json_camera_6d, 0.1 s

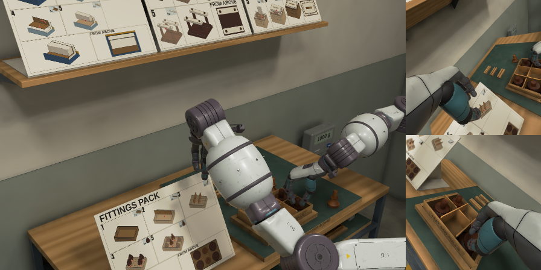R 346 237 1692, -6 90 43, -87 -26 42, 12, tips 21 42 153, 29 73 154, 6 76 154. L 1 105 1420, -2 90 42, 19 42 -89, 32, tips 22 -32 154, 30 -84 155, 6 -84 154. Base. Camera 1026, 3 -90 -43
{"right": {"position": [0.346, 0.237, 1.692], "rotation": [-0.485, 0.353, -0.800, -0.872, -0.259, 0.415], "gripper": 0.012, "thumb": [0.021, 0.042, 0.153], "index": [0.029, 0.073, 0.154], "middle": [0.006, 0.076, 0.154]}, "left": {"position": [0.001, 0.105, 1.420], "rotation": [0.982, -0.059, 0.180, 0.188, 0.421, -0.887], "gripper": 0.032, "thumb": [0.022, -0.032, 0.154], "index": [0.030, -0.084, 0.155], "middle": [0.006, -0.084, 0.154]}, "base": [0.000, 0.000, 0.000]}

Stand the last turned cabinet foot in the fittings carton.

{"right": {"position": [0.346, 0.237, 1.692], "rotation": [-0.485, 0.353, -0.800, -0.872, -0.258, 0.415], "gripper": 0.011, "thumb": [0.022, 0.042, 0.153], "index": [0.029, 0.073, 0.154], "middle": [0.006, 0.076, 0.154]}, "left": {"position": [0.000, 0.105, 1.420], "rotation": [0.982, -0.059, 0.180, 0.188, 0.421, -0.887], "gripper": 0.032, "thumb": [0.022, -0.032, 0.154], "index": [0.030, -0.084, 0.155], "middle": [0.006, -0.084, 0.154]}, "base": [0.000, 0.000, 0.000]}
